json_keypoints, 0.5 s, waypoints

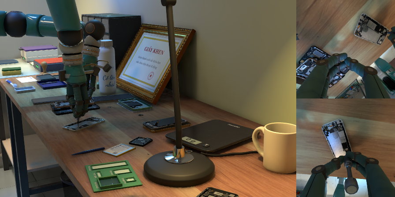R 502 -95 54, 2 0 -100, 17 -99 0, 3, tips 0 -9 145, 12 9 146, -12 13 145. L 562 49 56, -29 -12 -95, -70 -65 29, 0, tips 0 6 145, 12 -4 146, -12 -3 146. Base. Camera 172 -1256 391, 43 87 -25, 90 -45 -2
{"right": {"points": [499.6, -94.9, 173.9, 499.7, -83.7, 53.9, 503.5, -106.4, 54.0], "thumb": [0.0, -9.3, 144.9], "index": [11.5, 8.6, 145.5], "middle": [-11.5, 12.9, 145.2]}, "left": {"points": [596.5, 62.6, 170.5, 555.2, 42.1, 59.2, 569.2, 55.2, 53.4], "thumb": [0.0, 5.7, 145.1], "index": [11.5, -3.9, 146.2], "middle": [-11.5, -3.2, 146.3]}, "base": [0.0, 0.0, 0.000]}

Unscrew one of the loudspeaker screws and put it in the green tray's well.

{"right": {"points": [495.9, -94.8, 170.6, 488.7, -90.0, 50.5, 506.5, -99.2, 50.8], "thumb": [0.0, 11.4, 134.0], "index": [11.5, -2.1, 140.8], "middle": [-11.5, -9.0, 134.4]}, "left": {"points": [596.5, 62.5, 170.2, 555.2, 42.1, 58.9, 569.1, 55.1, 53.2], "thumb": [0.0, 3.9, 144.4], "index": [11.5, -2.4, 145.4], "middle": [-11.5, -1.6, 145.9]}, "base": [0.2, 0.0, 0.000]}
